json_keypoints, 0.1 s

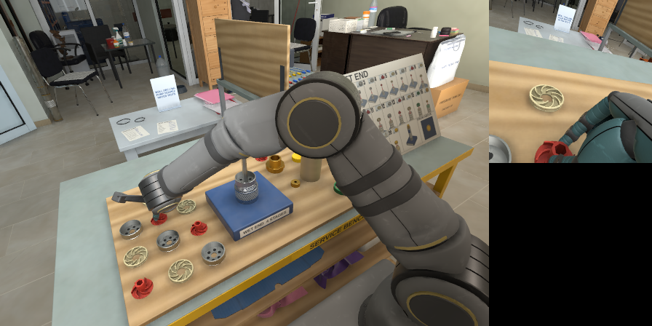R 548 280 814, 24 34 -91, 82 -58 0, 4, tips 13 26 104, 14 49 106, 5 37 56. Base. Camera 7 295 1273, 74 -37 -56, -49 -87 -7
{"arm": {"points": [518.6, 238.8, 922.7, 538.1, 286.9, 813.8, 557.6, 273.0, 813.8], "thumb": [13.1, 26.4, 104.2], "index": [13.9, 49.2, 105.5], "middle": [5.5, 36.6, 55.7]}, "base": [0.0, 0.0, 0.000]}

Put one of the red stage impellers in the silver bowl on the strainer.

{"arm": {"points": [518.0, 234.7, 952.8, 538.3, 282.0, 843.9, 554.8, 270.7, 843.9], "thumb": [13.7, 35.1, 101.9], "index": [15.2, 39.1, 102.2], "middle": [5.5, 36.6, 54.1]}, "base": [0.0, 0.1, 0.000]}
